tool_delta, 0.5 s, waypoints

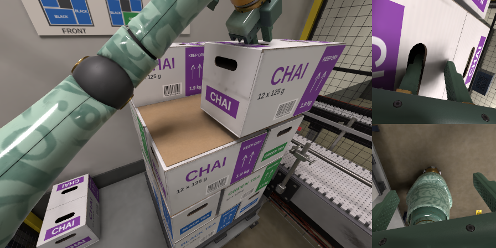R 466 255 -99, -1 100 0, 54 1 -84, 110. L 189 27 406, 56 65 51, 60 -74 30, 32. Base. Head 17 33. Camera 943, 0 55 84, 100 0 0

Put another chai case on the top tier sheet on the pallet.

R499501499500500500500 L503486513497500498496 B500500500 E499499
